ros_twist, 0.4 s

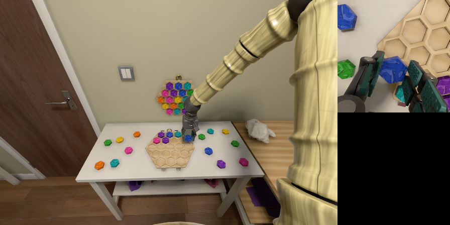R 639 -258 80, 0 -1 -100, 21 98 0, 43. Base. Head -13 36. Camera 135 -20 660, 79 -18 -59, -22 -97 0

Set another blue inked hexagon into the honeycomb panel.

twist: {linear: {x: 0.080, y: 0.145, z: -0.021}, angular: {x: 0.01, y: 0.01, z: 0.02}}
gripper: {position: 0.036}
cmd_vel: {linear: {x: 0.000, y: 0.000}, angular: {z: 0.000}}
head: {pan: 0.00, tilt: 0.00}
